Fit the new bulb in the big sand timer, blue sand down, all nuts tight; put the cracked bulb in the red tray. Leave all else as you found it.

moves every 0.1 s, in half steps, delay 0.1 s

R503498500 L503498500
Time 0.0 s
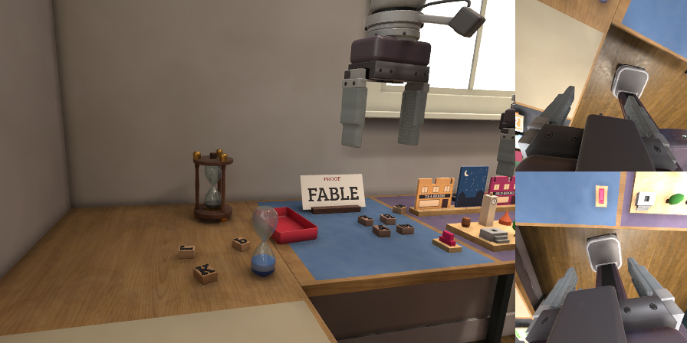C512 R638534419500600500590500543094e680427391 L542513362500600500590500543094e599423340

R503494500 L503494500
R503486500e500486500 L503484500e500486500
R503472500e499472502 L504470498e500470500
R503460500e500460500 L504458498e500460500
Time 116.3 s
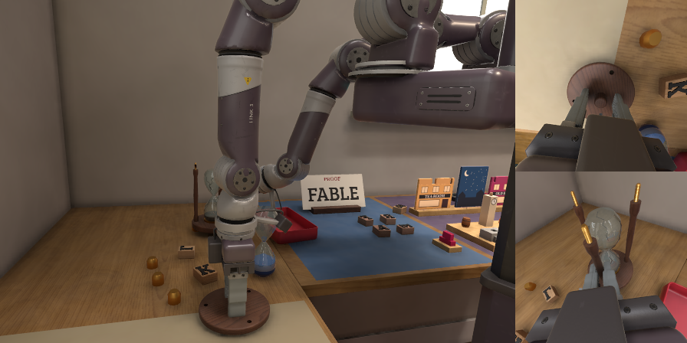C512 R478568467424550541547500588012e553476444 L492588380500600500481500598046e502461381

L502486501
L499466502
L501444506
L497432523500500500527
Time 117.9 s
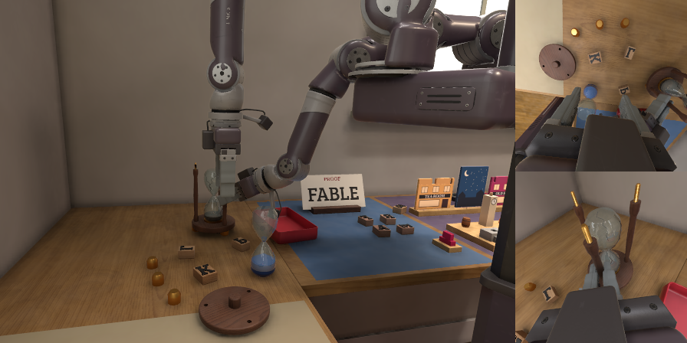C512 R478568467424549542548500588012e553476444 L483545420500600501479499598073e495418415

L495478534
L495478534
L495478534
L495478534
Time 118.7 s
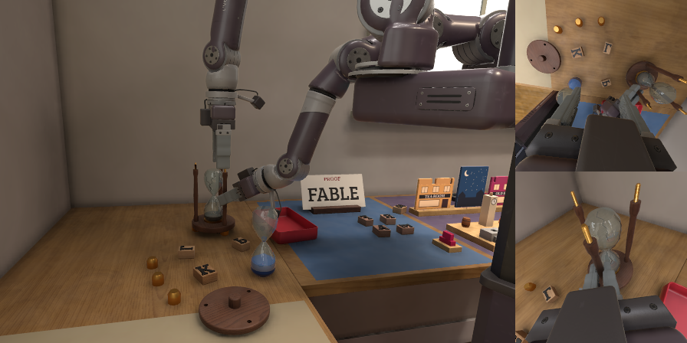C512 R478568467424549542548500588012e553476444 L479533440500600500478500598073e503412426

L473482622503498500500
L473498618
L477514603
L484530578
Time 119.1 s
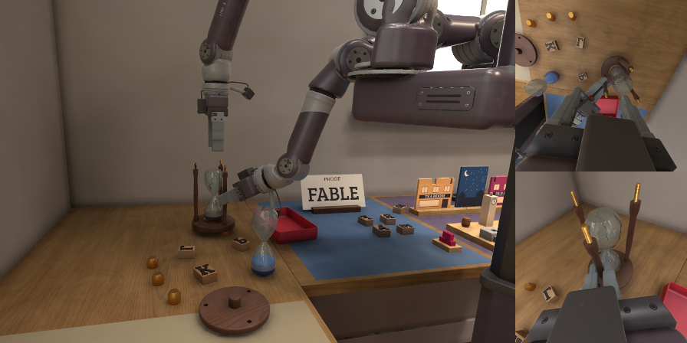C512 R478568467424550542548500588012e553476444 L473531466500600500477500597073e504420438

L491536551
L499530522
L502520504
L501510498
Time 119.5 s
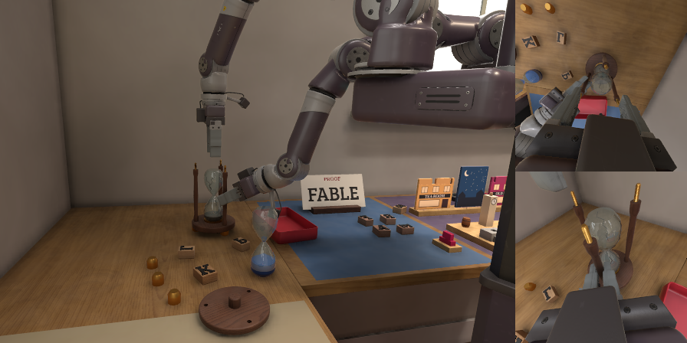C512 R478568467424550541548500588012e553476444 L471537475500600500477500597073e503427442

hold
hold
L502500501
hold
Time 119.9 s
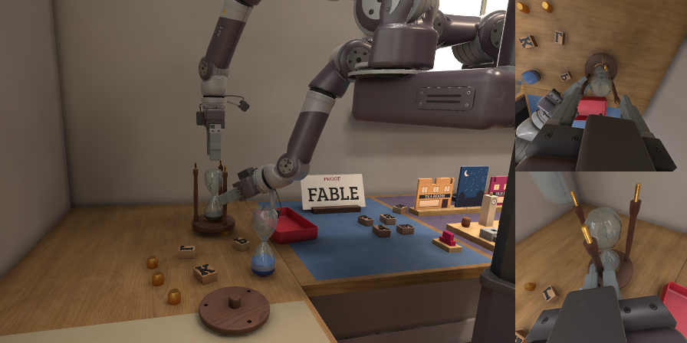C512 R478568467424550541548500588012e553476444 L471538475500600501477499597073e503428442

hold
hold
L501506498500498500500
L501516498
L501526498
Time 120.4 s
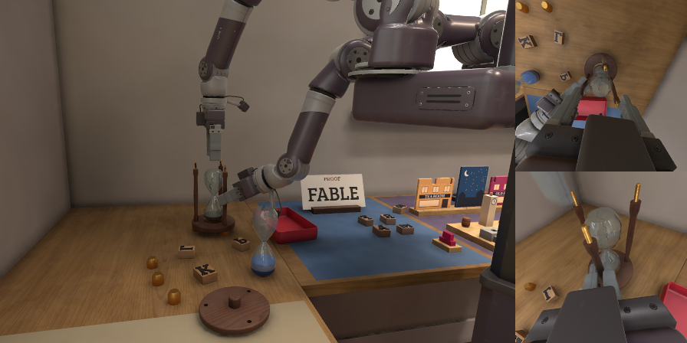C512 R478568467424550542548500588012e553476444 L471540475500600501476499597073e502429443

L502534501
L503538500
L503538500499500502500
L503538500
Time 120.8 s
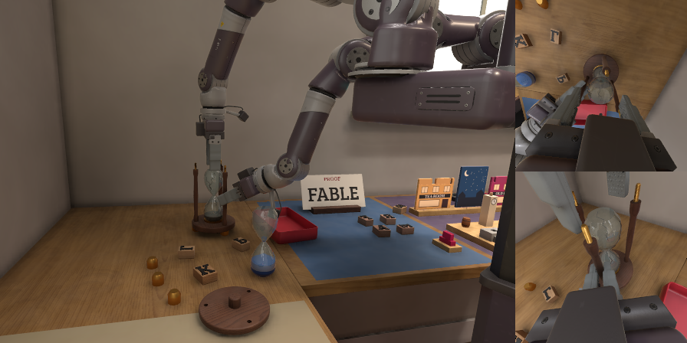C512 R478568467424550542548500588012e553476444 L471548475500600500476500597073e501436444

L503536500
L502528501
L503518500
L503510500
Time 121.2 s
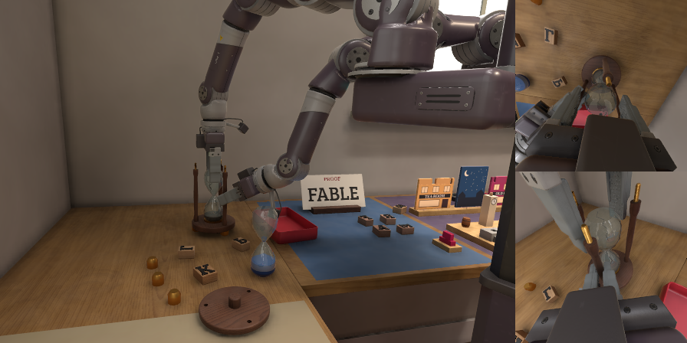C512 R478568467424550542548500588012e553476444 L471555475500600500476500597073e500441446

hold
hold
L503498500500500500482
hold
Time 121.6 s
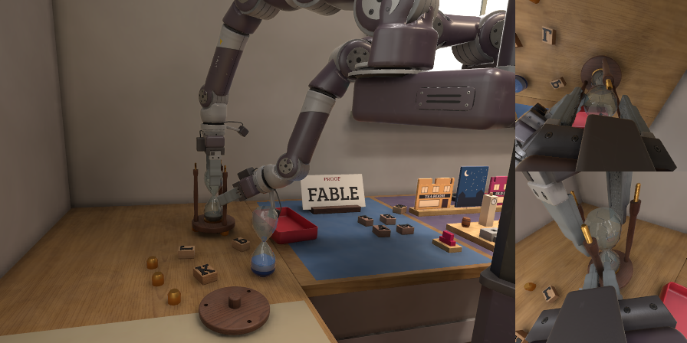C512 R478568467424550542548500588012e553476444 L471556475500600500476500597070e500442446

hold
L502498501500500500497
hold
hold
hold
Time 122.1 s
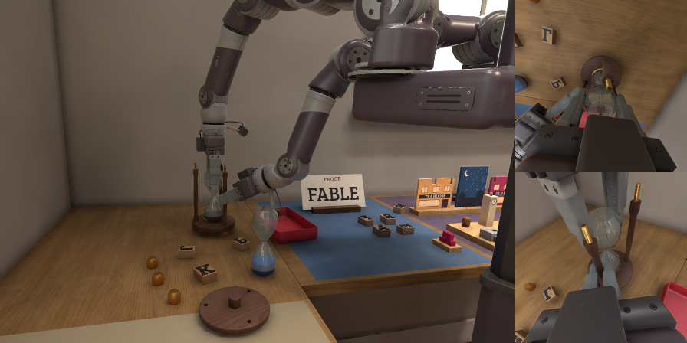C512 R478568467424550542548500588012e553476444 L471556475500600500476500597056e500442446

hold
L503488500
L503474500
L501452498
L501432498
L502420501
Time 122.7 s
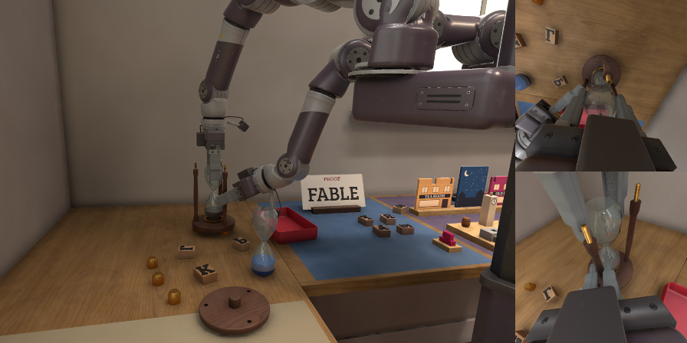C512 R478568467424550542548500588012e553476444 L471549475500600500476500597056e501434444

L502416501
L502416501
L502416501
L503414500
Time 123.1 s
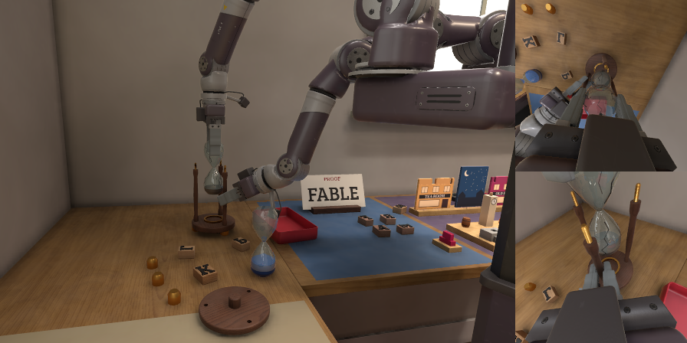C512 R478568467424549542548500588012e553476444 L471531475500600500476500597056e505422440

L502414501
L502416501500502500500
L502420501500504500500
L506432502500510500500
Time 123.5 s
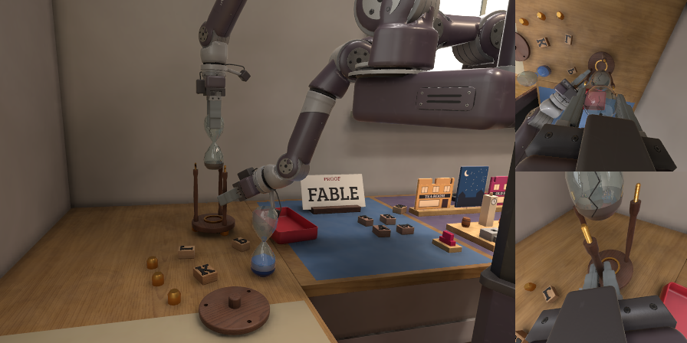C512 R478568467424549542548500588012e553476444 L471513475499600500477499597056e510411436

L516450505500516500500
L540468513500524500500
L564486521498532499500
L584512528498542499500
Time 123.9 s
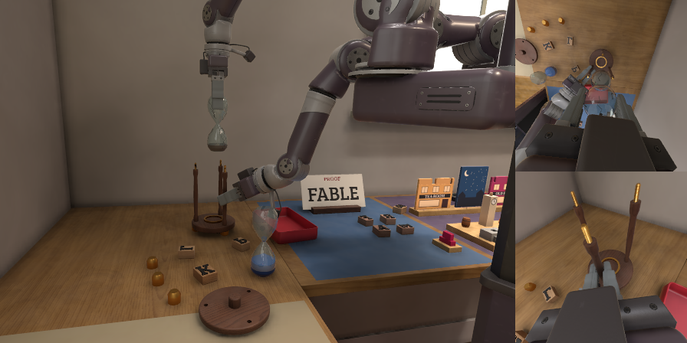C512 R478568467424549542548500588012e553476444 L477504477499600501491499600056e516406435

L595536530500550500500
L594562528500554500500
L591582529500558500500
L583594526500558500500
